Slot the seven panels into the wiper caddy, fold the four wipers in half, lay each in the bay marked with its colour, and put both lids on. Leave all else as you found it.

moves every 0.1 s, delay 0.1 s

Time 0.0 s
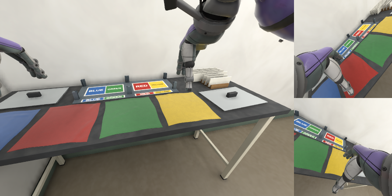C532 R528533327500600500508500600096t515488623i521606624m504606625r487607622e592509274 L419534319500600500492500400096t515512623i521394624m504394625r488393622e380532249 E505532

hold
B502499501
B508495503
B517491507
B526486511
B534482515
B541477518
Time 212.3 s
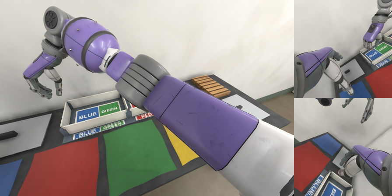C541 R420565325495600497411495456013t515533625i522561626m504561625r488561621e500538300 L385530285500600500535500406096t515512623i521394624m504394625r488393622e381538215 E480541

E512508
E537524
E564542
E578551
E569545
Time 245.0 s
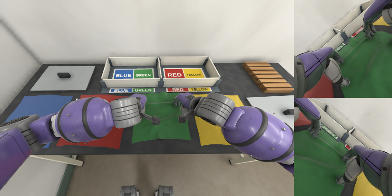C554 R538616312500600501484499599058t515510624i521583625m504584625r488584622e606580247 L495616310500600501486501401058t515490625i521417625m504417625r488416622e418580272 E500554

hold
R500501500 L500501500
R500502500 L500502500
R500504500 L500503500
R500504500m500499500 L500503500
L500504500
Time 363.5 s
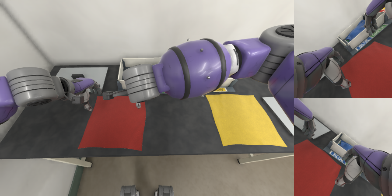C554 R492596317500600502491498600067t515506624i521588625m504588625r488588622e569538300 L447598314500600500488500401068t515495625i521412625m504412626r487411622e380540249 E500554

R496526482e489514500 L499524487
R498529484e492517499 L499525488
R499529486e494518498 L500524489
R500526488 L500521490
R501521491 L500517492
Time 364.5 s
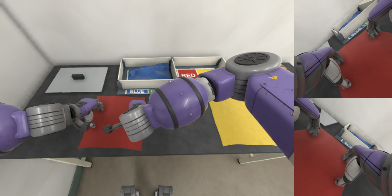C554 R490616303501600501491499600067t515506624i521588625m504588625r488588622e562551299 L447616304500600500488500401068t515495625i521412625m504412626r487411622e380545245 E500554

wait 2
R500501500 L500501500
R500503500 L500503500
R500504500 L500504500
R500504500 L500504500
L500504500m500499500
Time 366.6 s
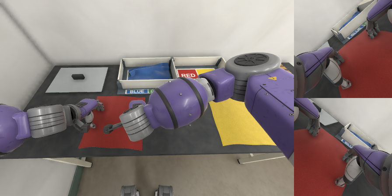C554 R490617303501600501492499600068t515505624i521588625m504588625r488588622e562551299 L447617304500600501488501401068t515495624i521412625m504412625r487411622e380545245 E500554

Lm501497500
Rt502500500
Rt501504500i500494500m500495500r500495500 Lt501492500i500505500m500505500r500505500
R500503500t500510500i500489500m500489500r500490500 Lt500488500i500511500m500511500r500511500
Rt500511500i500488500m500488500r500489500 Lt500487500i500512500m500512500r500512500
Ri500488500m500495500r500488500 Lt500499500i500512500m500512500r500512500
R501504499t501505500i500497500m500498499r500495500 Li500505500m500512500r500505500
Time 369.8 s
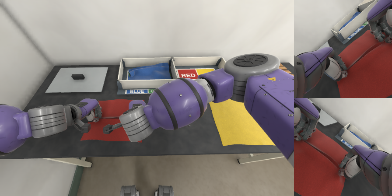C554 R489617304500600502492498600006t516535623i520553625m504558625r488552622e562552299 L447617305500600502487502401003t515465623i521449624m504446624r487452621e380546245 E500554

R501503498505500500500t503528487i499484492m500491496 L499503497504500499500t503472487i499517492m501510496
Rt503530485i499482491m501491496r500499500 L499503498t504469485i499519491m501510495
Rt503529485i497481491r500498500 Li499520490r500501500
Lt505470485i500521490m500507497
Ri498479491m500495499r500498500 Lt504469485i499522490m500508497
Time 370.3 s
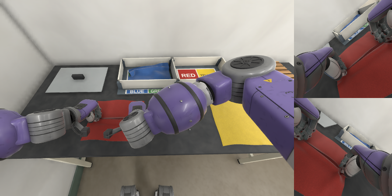C554 R489617303499600507492493599000t515543621i521552624m505551622r488550622e561553299 L447617305501600507487507401000t516462622i520449625m504451623r487452621e379546244 E500554

Rt504526486i498479490r500498500 Lt504469484
Rt505527486i498478490m500494498r500498500 L499503499t504468484i498523489m501508497
Rt505529485r500498500 Lt504467483i497524488m502508496
Ri497478489m500494497
R502502500t505530484i497477489m500493497 L499503499t504466482m502508496
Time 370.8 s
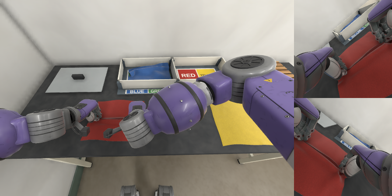C554 R489617303499600507492493599000t515542622i521551625m504550623r488548622e561553299 L447617305501600507487507401000t516461623i522450626m503454623r487453621e379546244 E500554

Li496524487
R501503500
Rt505531483i497477488m501493496
hold
Ri497477488
R502502500 L499502499
R502501500 L499500499
R501498500 L499498499
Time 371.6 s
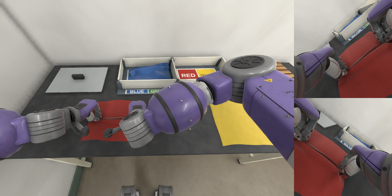C554 R489617303499600507492493599000t515542622i521550626m503549623r488547622e561553299 L447617305501600507487507401000t516461623i522450626m507454624r487453621e379546243 E500554

R501495499 L499495499
R501492500t505531483 L500491500
R501489500 L500489500
R501489500 L500488500
R500489500m502492497 L499489500
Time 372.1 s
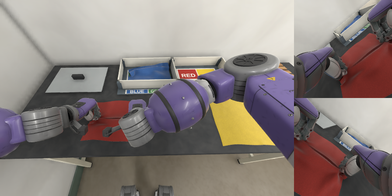C554 R490614303500600507492493599000t515542622i521550626m503549623r488547622e562551299 L447614304501600506487506401000t516461623i522451625m507453624r487453621e379544243 E500554

R500489500 L499489500
R500490500m501492496 L500490500
R500492500t505531483e500492502 L500492500
R500494501 L500494501
R500497500i497476488
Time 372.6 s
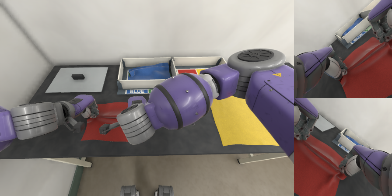C554 R490609303500600507492493599000t515542622i521550626m505549624r488547622e562548300 L447609304501600506488506401000t516461623i522451625m507453624r487453621e378542242 E500554

L500499500
hold
Rt505532483
R500500500
R500498500499500500500m500491496 L500499500
R500495500m500491495 L500496500499500501500
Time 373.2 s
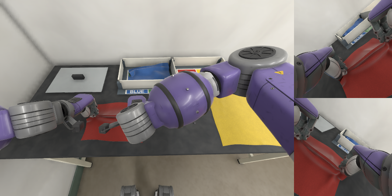C554 R490608303500600507492493599000t515543623i521550626m505549624r488547622e562548300 L447608304501600506487506401000t516461623i522451625m507453624r487453621e378542242 E500554

R501491500497499500500 L501491499497500501500
R501487500495499499500t505532482i497475487 L501486500495499500500
R501482501494499499500 L501482501494499500500
R501479501494500499500 L501480501494499501500
R502479501493500500500 L502479500493499502500
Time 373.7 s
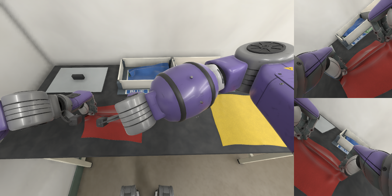C554 R490602303500600500491500600000t514543623i521550626m502548624r488547622e564544300 L447602304501600500488500401000t516461623i522450625m507453624r487453621e378540243 E500554

R502477501493499500500e506483501 L502478499493499501500
R501479501493499499500 L502479498494500501500
R501480501494499499500 L501480498494500501500
R501485500495499499500 L501484499495500501500
R501489501496500500500 L501489500496499501500
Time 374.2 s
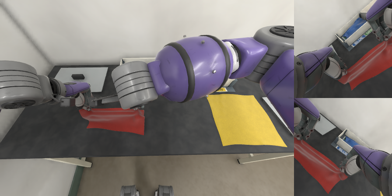C554 R490592303501599490490510599000t514543623i521550626m502548624r488547622e566537301 L448592303499599490489490401000t516461623i522450625m507453624r487453621e379538247 E500554

R500493501 L501494501
R500497500499500500500 L500497501499500500500
hold
hold
hold
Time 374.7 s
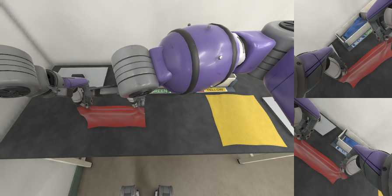C554 R491588303501599485490515598000t514543623i521550626m502548624r488547622e567536301 L448588303498599485490485402000t516461623i522450625m507453624r487453621e380537249 E500554

hold
hold
hold
hold
hold
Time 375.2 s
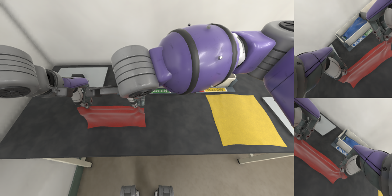C554 R491588303501599485490515598000t514543623i521550626m502548624r488547622e567536301 L448588303498599485490485402000t516461623i522450625m507453624r487453621e380537249 E500554

hold
hold
hold
hold
hold
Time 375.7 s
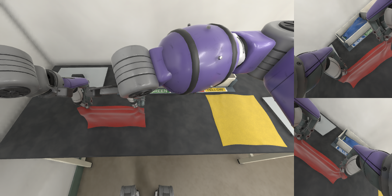C554 R491588303501599485490515598000t514543623i521550626m502548624r488547622e567536301 L448588303498599485490485402000t516461623i522450625m507453624r487453621e380537249 E500554

hold
hold
hold
hold
hold
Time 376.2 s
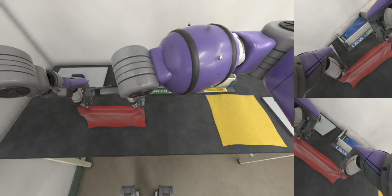C554 R491588303501599485490515598000t514543623i521550626m502548624r488547622e567536301 L448588303498599485490485402000t516461623i522450625m507453624r487453621e380537249 E500554

hold
hold
hold
R500502500 L500502499
R500504500 L500504499499499500500
R500507501499499499500 L500507499
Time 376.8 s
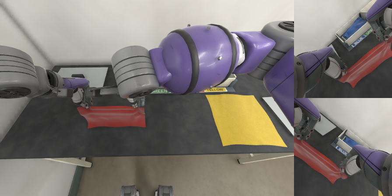C554 R491588303501599485490515598000t514543623i521550626m502548624r488547622e567536301 L448588303498599485490485402000t516461623i522450625m507453624r487453621e380537249 E500554

R500508501498498499500 L500508499499499500500
R500510502 L500510499499498500500
R501512504499499500500 L500511501499498500500
R501511508500499500500 L499510506
R500508511501499500500 L499509510501500500500
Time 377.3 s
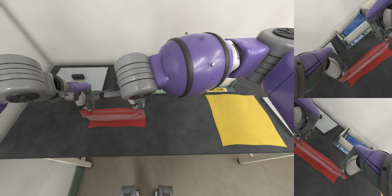C554 R491593304503599483488517598000t514543623i521550626m502548624r488547622e567538301 L448593303499599483493483402000t516461623i522450625m507453624r487453621e380539250 E500554

R500506513502500500500 L499507513502500500500
R500506514502500500500 L500506513502500500500e502500506
R500506514503500500500 L500505514503500500500
R500506514503500500500e501499500 L499505515503500500500
R500506514502500501500e501498500 L499507514503500500500
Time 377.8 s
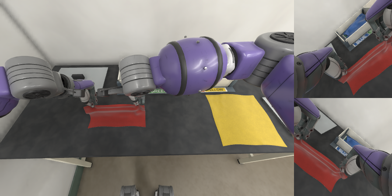C554 R491597311503599487487514598000t514543623i521550626m502548624r488547622e568540300 L448597310499599487493487401000t516461623i522450625m507453624r487453621e381540252 E500554

R500506514503500501500e501502499 L499507514
R500508513e501504499 L500508513502500500500
R500509512503500500500 L500508513503500499500
R500510512503500500500 L499510512503500499500
R500510511503500500500t506532482 L499510511503500500500
